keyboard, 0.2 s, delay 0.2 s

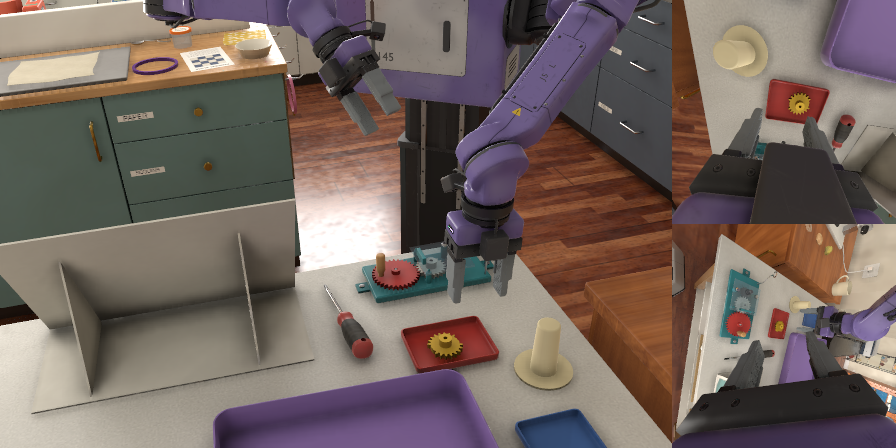R 45 434 1029, 48 72 -51, 49 -70 -52, 60. L 170 610 793, -4 100 -1, -98 -4 -21, 60. Base. Camera 730, -3 52 85, 100 6 0

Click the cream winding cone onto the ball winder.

L> d24 r4 s13 e1 l1
